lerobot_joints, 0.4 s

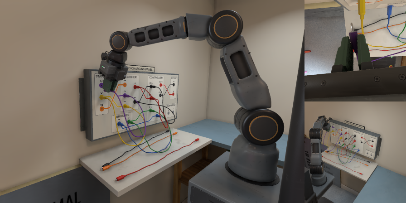R joints -31 17 84 -13 57 30, 536 248 330, 43 3 -90, 10 -99 1, 12. Torso joints 503. Base. Camera -62 615 378, 69 -71 -15, -72 -70 3
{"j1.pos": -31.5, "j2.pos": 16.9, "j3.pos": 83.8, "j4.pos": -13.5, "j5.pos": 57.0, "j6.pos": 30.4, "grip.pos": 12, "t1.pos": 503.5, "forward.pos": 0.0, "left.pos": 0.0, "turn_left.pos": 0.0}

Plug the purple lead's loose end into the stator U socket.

{"j1.pos": -30.7, "j2.pos": 19.9, "j3.pos": 78.4, "j4.pos": -14.7, "j5.pos": 60.5, "j6.pos": 34.5, "grip.pos": 0, "t1.pos": 503.5, "forward.pos": 0.0, "left.pos": 0.0, "turn_left.pos": 0.0}
